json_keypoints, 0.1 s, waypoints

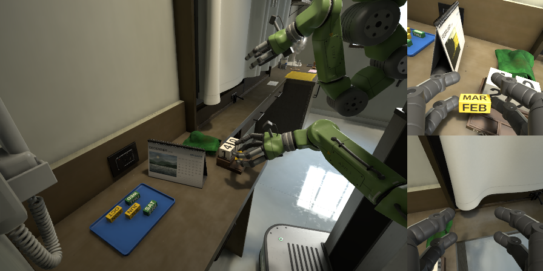R 379 -279 359, 68 -39 -62, -50 -86 0, 50, tips 19 -33 146, 18 33 146, -18 33 146, -18 -33 147. L 406 -23 101, 89 -12 -43, -7 -99 12, 39, tips 18 28 147, 18 -27 147, -18 -28 147, -18 28 147. Camera 413 555 505, 17 -84 -51, -98 -20 0
{"right": {"points": [297.6, -231.6, 432.8, 396.9, -248.4, 358.5, 361.5, -309.3, 358.5], "thumb": [18.5, -33.2, 146.5], "index": [18.4, 33.2, 146.5], "middle": [-18.4, 33.3, 146.5], "ring": [-18.4, -33.3, 147.0]}, "left": {"points": [298.3, -9.0, 152.6, 403.4, -52.2, 104.1, 407.6, 6.4, 97.1], "thumb": [18.5, 27.7, 146.9], "index": [18.4, -27.5, 146.9], "middle": [-18.4, -28.3, 146.9], "ring": [-18.4, 28.5, 146.6]}}

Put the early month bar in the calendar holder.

{"right": {"points": [298.4, -231.6, 432.5, 397.8, -248.2, 358.3, 362.2, -309.6, 358.2], "thumb": [18.5, -34.0, 146.6], "index": [18.4, 34.0, 146.1], "middle": [-18.4, 33.3, 146.1], "ring": [-18.4, -34.2, 146.1]}, "left": {"points": [259.6, -45.4, 118.4, 359.8, -112.1, 90.1, 380.2, -56.3, 93.6], "thumb": [18.4, 27.9, 146.9], "index": [18.4, -27.8, 146.9], "middle": [-18.4, -23.3, 145.0], "ring": [-18.4, 23.5, 145.6]}}
